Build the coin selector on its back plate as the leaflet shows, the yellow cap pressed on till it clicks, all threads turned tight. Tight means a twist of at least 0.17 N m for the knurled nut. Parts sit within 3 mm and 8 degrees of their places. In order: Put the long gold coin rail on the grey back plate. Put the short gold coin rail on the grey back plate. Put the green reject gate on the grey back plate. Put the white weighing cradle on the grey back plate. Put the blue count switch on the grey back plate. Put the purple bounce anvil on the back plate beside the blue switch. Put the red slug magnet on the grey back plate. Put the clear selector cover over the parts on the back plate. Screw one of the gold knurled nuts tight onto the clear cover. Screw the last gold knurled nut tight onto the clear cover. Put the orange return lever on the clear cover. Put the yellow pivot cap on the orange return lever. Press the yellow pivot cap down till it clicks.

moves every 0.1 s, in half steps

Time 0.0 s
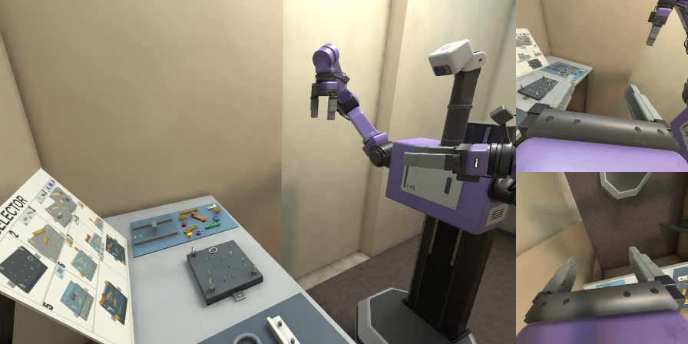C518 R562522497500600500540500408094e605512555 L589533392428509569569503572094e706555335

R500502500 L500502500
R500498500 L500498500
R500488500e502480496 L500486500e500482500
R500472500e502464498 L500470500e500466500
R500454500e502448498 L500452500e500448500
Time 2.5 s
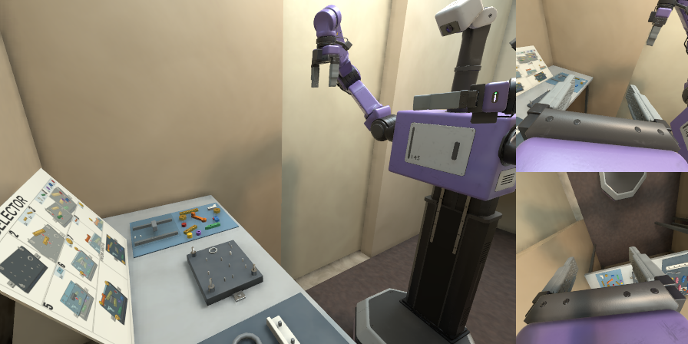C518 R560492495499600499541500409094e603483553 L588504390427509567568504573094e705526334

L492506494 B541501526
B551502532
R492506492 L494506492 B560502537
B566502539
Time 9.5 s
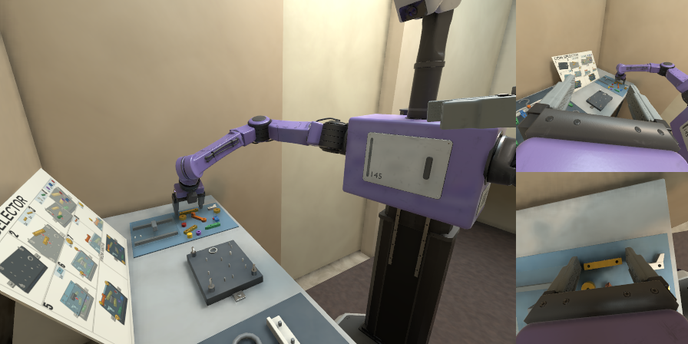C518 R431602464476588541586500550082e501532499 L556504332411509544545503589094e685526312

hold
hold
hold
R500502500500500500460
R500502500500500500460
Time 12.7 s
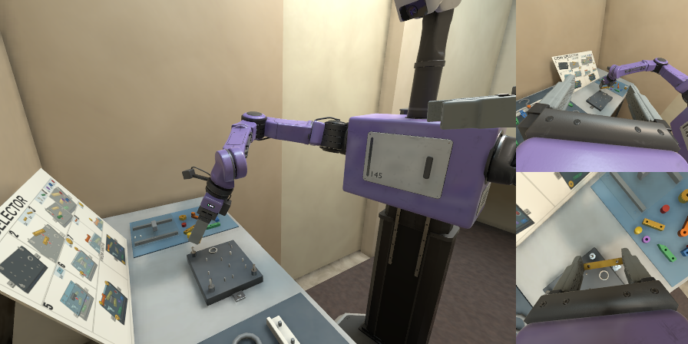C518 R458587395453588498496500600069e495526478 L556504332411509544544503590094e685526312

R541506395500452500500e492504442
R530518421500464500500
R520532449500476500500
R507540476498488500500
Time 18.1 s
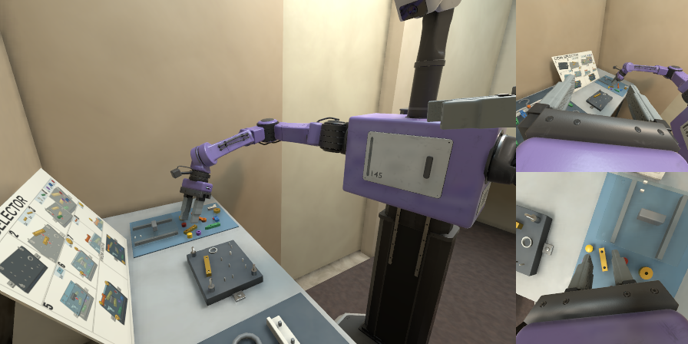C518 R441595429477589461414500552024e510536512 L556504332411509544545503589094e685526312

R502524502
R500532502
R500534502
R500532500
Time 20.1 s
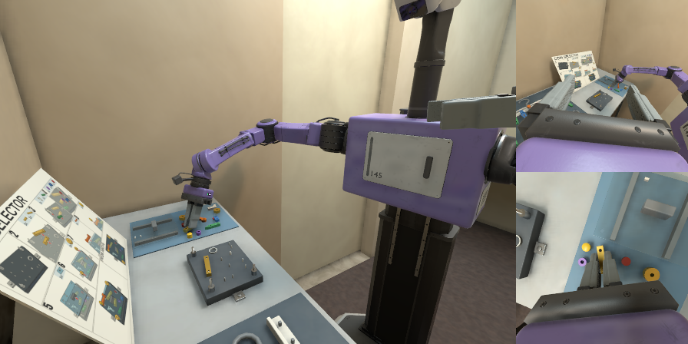C518 R442600430477589461415500552011e510536512 L556504332411509544545503589094e685526312

R517426477500526500500
R529434461500544500500
R540458447502560500500
R548480436502570500500e471492465
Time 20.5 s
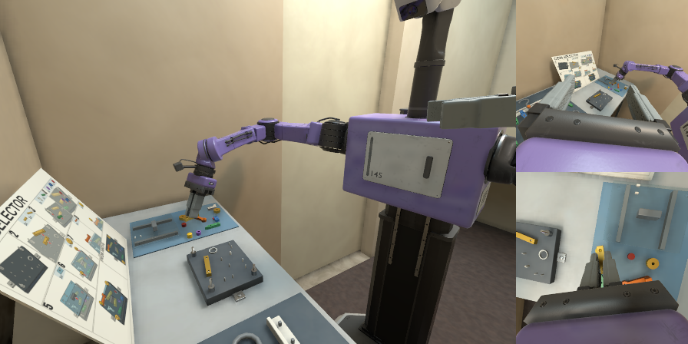C518 R446588424469589467428500569011e509534512 L556504332411509544545503589094e685526312

R552494432500576500500e462492449
R552502430500580502500e454490429
R552502430500580502500
R552502430500580500500
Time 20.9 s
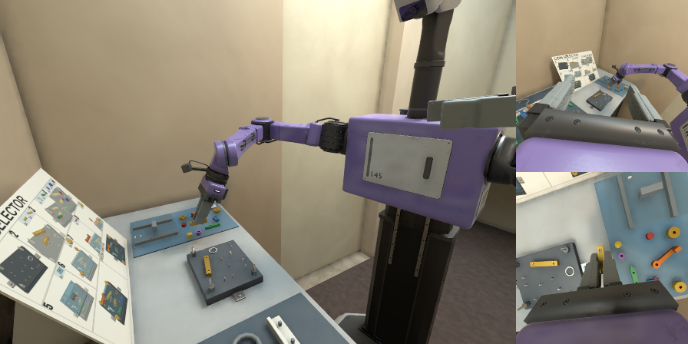C518 R454587413458589485465499594011e502533501 L556504332411509544545503589094e685526312

R552502432500580500500
R552502432500580500500
R554502432500580502500
R554502432500580502500e480466365
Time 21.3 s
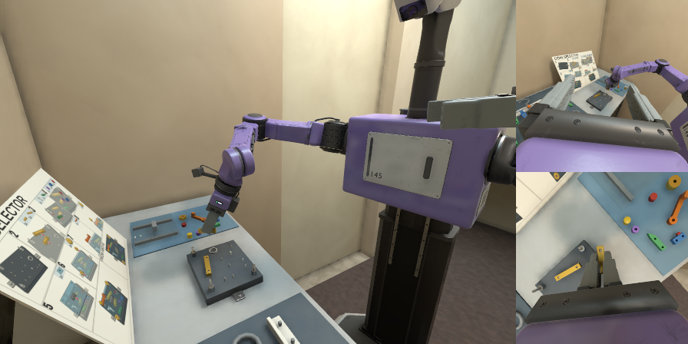C518 R463587401455589505510499599011e495527481 L556504332411509544544503590094e685526312

R554500432500580502500
R552502432498580500500
R548502436498574500500
R542504443498566500500
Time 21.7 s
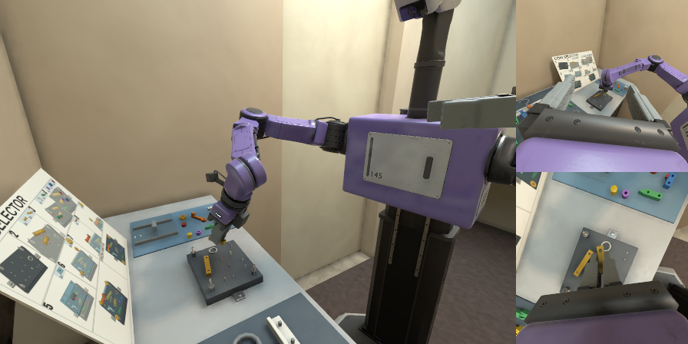C518 R472587390462589525553500585011e495521458 L556504332411509544544503590094e685526312

R533516457500550500500
R521530473500534500500e510506446
R512542488
R504544496
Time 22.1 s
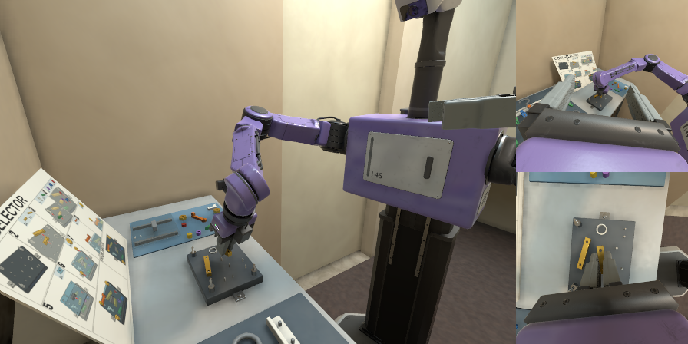C518 R477591384469589533572499569011e497521446 L556504332411509544544503590094e685526312

R500534500
R500522500
hold
hold
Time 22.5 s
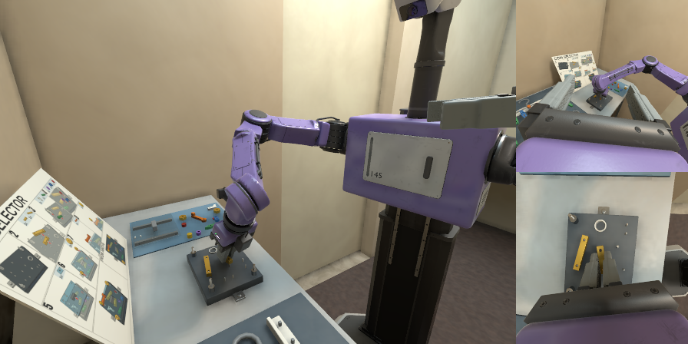C518 R477595384469589533572499569011e497523446 L556504332411509544545503589094e685526312

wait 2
R502504500
R502508498500502500500
R502510498
R500512498
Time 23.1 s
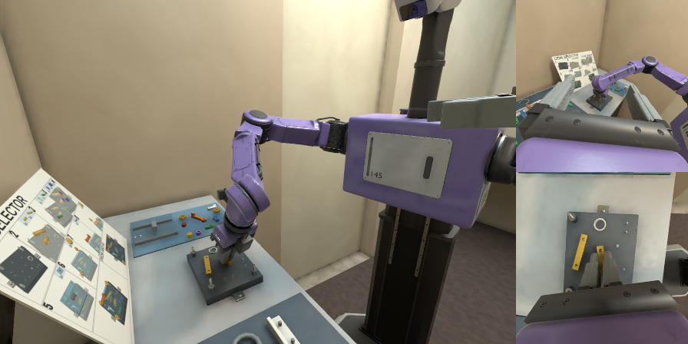C518 R477596384469589533573499569011e497523445 L556504332411509544545503589094e685526312

R500512500
R500514500
R500512500
R500512500
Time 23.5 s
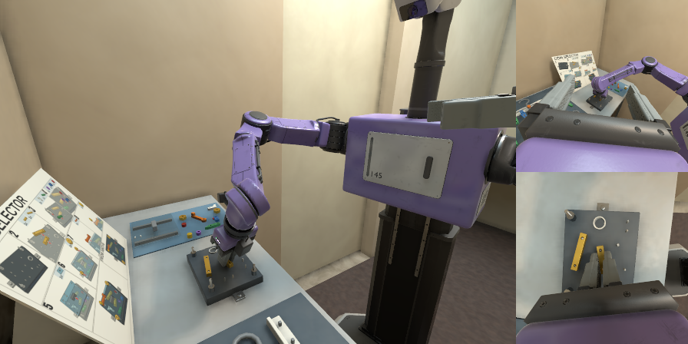C518 R477598383469589533573499568011e497524445 L556504332411509544545503589094e685526312

hold
R500506500
hold
hold
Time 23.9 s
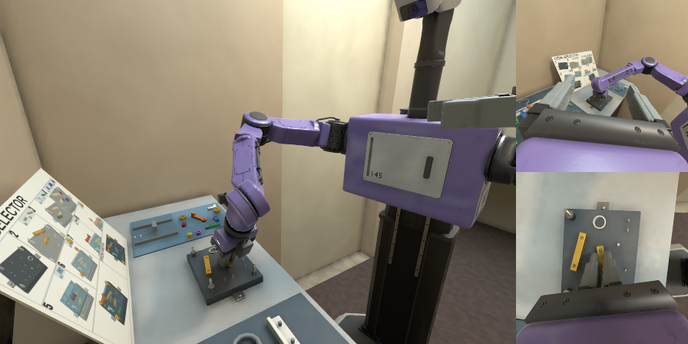C518 R477599383469589533573500568011e497525445 L556504332411509544545503589094e685526312

R500504500500500500513
hold
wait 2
R500498500
R500486500
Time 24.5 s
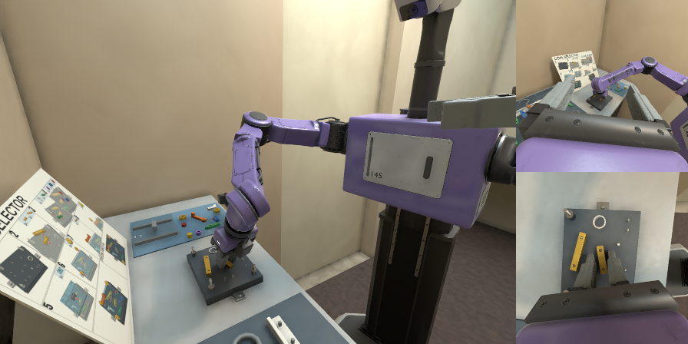C518 R477599383469589533573500568024e497525445 L556504332411509544545503589094e685526312

R498466506500496500500
R494442514500490500500e497472532
R489436532500476500500e492472562
R480452557498458498500e485488597
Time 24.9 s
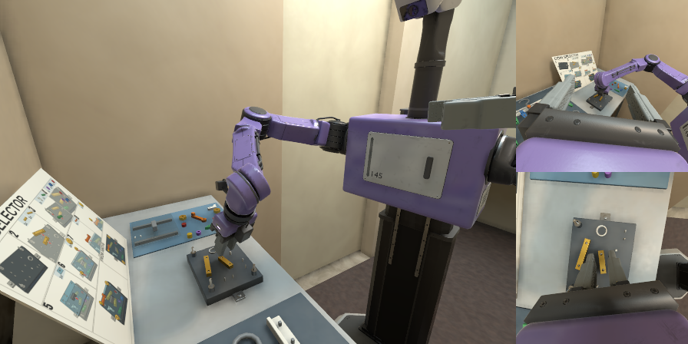C518 R476589386466589530567500574024e497521449 L556505332411509544545503589094e685526312

R472474579500442498500e484506629
R467492591500432498500e489526650
R465498595500428498500
R465502597500426498500
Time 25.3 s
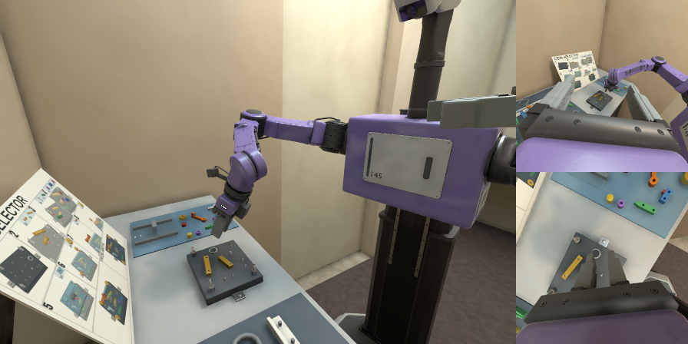C518 R470587401459590515533500594024e494524472 L556504332411509544545503589094e685526312

R465502597500426498500
R465502597500426498500
R465502597500426498500
R465502599500426498500
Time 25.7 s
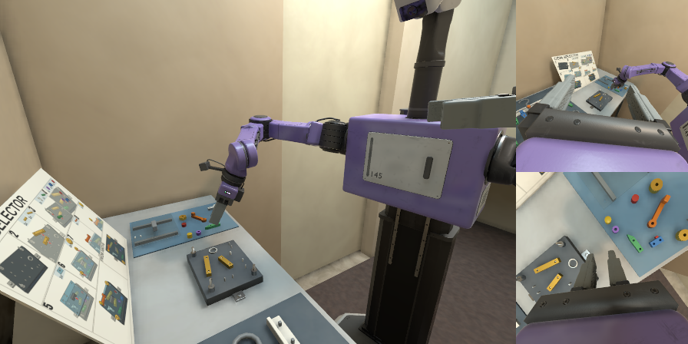C518 R464587418458590496491500600024e501531499 L556504332411509544545503589094e685526312

R467504595500428500500
R469504587500434500500
R474510571502446500500
R482524549502462500500
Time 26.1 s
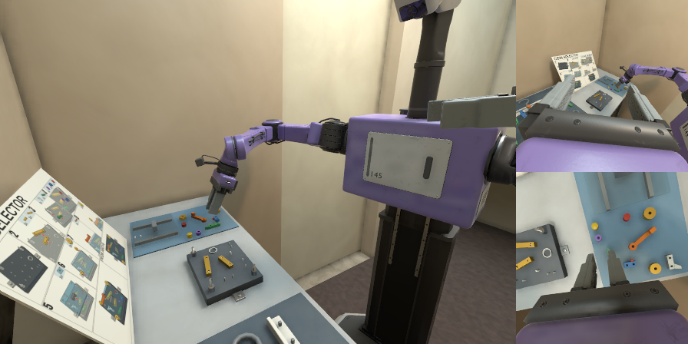C518 R459588432462591481455500590024e515537517 L556504332411509544545503589094e685526312

R489536528502476500500
R494542512
R498536504
R500526502
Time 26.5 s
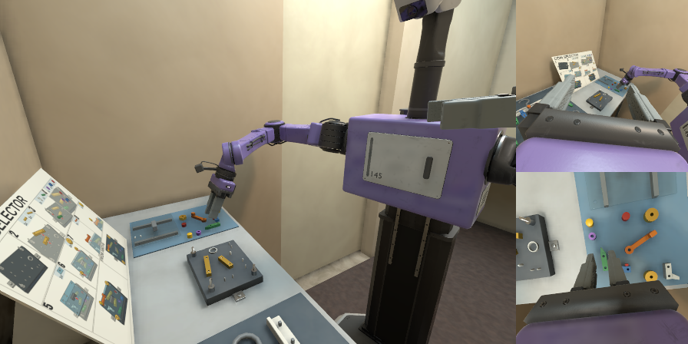C518 R458594434464591479449500586024e517538520 L556504332411509544545503589094e685526312

hold
R502508500
hold
hold
hold
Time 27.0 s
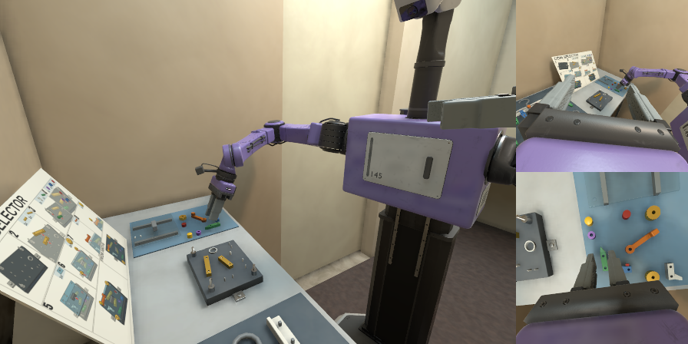C518 R458595434464591479449500586024e517538520 L556504332411509544545503589094e685526312

hold
R502510502
R502520502
R504532502
R502538502
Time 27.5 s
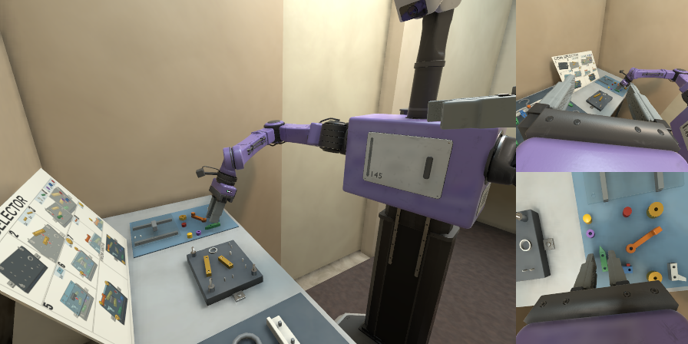C518 R459598435464591479449500586024e517538520 L556504332411509544545503589094e685526312

R502536500
R500530502
R500518500
R500512500
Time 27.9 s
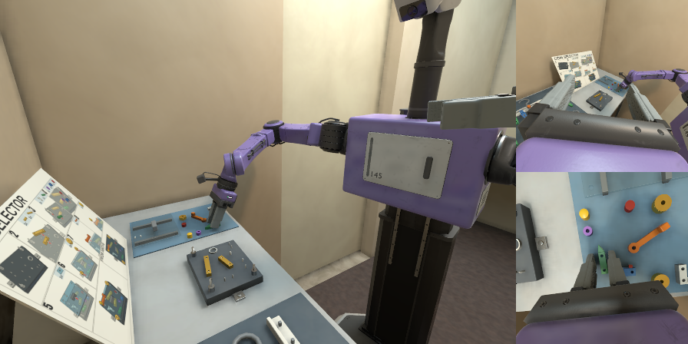C518 R459602435464591479449500586024e517538520 L556504332411509544545503589094e685526312

hold
hold
hold
R500502500500500500476
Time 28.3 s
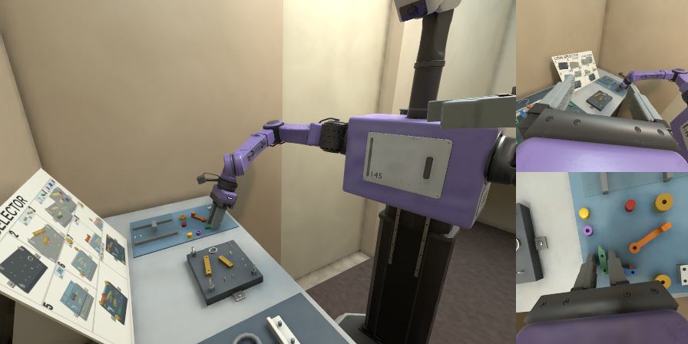C518 R459603435464591479449500586023e517538520 L556504332411509544545503589094e685526312

hold
hold
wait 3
R500492500
R500480500
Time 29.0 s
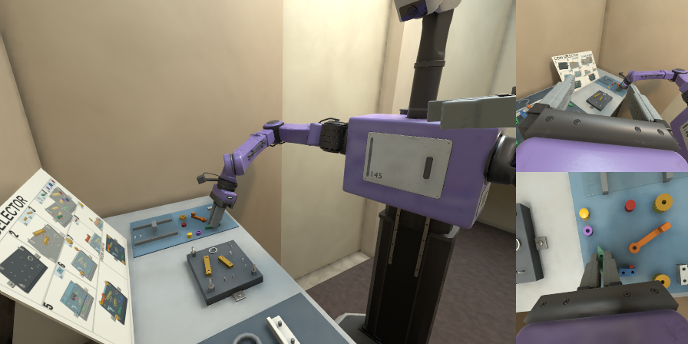C518 R459602435464591479449500586011e517538520 L556504332411509544545503589094e685526312

R502454498500504500500
R506436492500510500500
R515426476500524500500
R525434457500542500500
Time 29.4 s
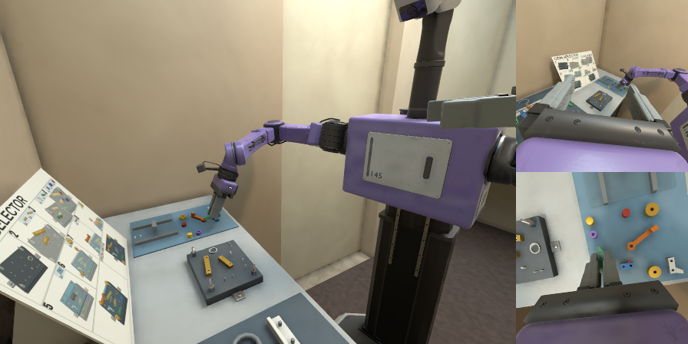C518 R460591433462591481456500590011e517538519 L556504332411509544545503589094e685526312

R534456439500558500500
R538480429500568500500
R542496425500574500500e425468400
R544502425500576500500e428466386
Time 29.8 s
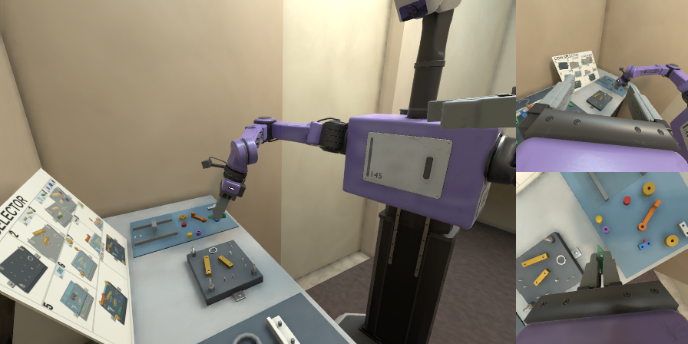C518 R467587421458591497494500600011e506533507 L556504332411509544544503590094e685526312

R546502425500578500500e436464376
R544502425500576500500e446462364
R544502425500576500500
R544502425500576500500
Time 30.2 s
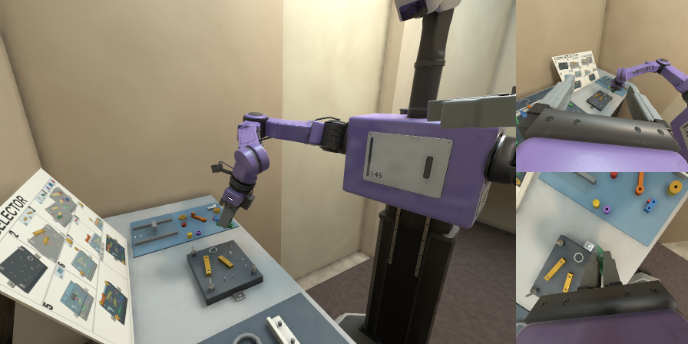C518 R474587408461591516537499593011e496527485 L556504332411509544544503590094e685526312

R546502425500578500500
R544500425500578500500
R544500425500578502500e510460372
R544502425498576502500e518468379
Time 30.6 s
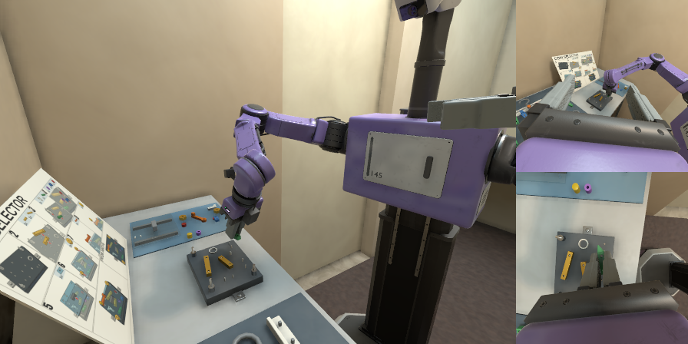C518 R482587395472590532574499567011e495519462 L556505332411509544544503590094e685526312

R542502429498570502500e523476393
R538506437498562500500e523484409
R529518453500546500500
R519534471500532500500
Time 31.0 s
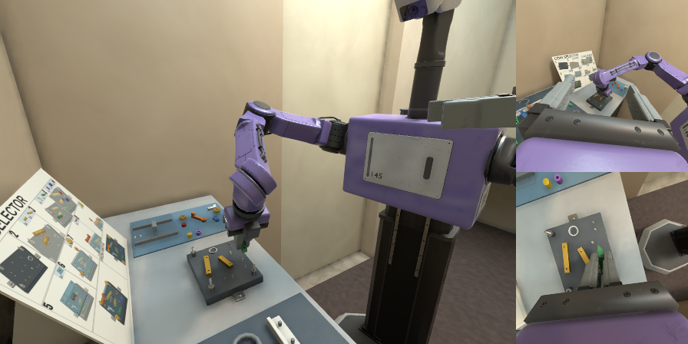C518 R488588385484590540593500538011e499517445 L556504332411509544544503590094e685526312

R508542486
R502544496
R500534500
R500522500
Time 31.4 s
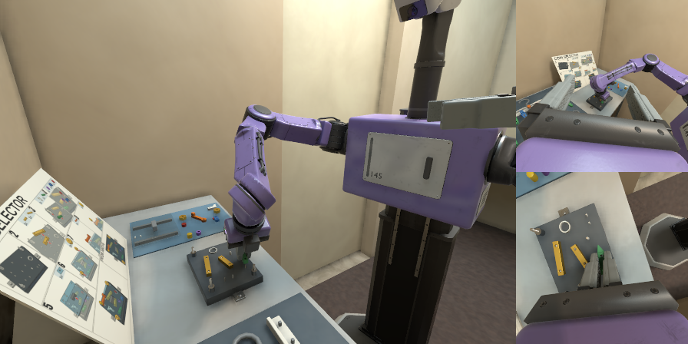C518 R489595384486590540594500533011e499519441 L556504332411509544545503589094e685526312

hold
R500506500
hold
hold
